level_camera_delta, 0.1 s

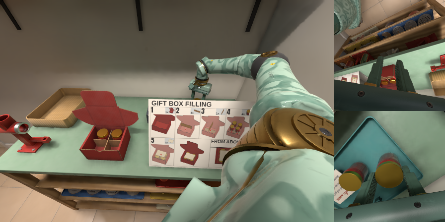R 181 477 620, 0 100 1, -85 -1 53, 49. L -508 343 30, 25 92 31, -75 -2 66, 24. Base. Head -48 42. Camera 580, 0 67 74, 100 0 0

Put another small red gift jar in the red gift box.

R486454496500500502490 L500500500 B500500500
